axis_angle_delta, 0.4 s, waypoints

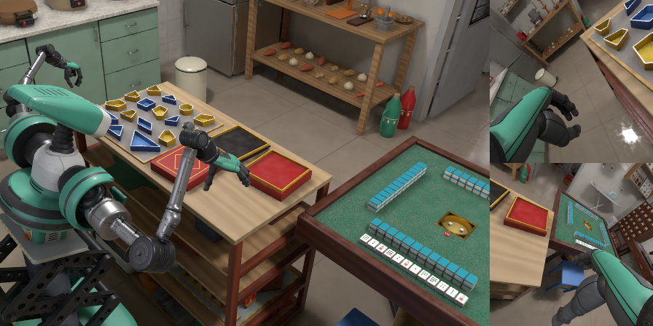R 392 -458 260, 1 1 -100, 94 -33 1, 96, tips 15 -12 123, 21 106 124, 4 106 125, -13 107 122, -28 104 102. L 507 728 71, 1 0 -100, -99 -11 -1, 14, tips 15 -32 124, 23 -61 126, 6 -61 125, -10 -40 66, -22 -39 59. Base. Camera -422 -1322 1194, 58 56 -58, 72 -69 6

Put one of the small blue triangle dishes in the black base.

right position: 0.1 0.0 0.0
left position: 0.1 0.0 -0.1; rotation: 0.28 0.96 0.04 0.2; gripper: 1.4; thumb: 0.0 0.0 0.0; index: 0.0 0.0 0.0; middle: 0.0 0.0 0.0; ring: 0.0 0.0 0.0; little: 0.0 0.0 0.0
base: 1.9 0.1 -11.4
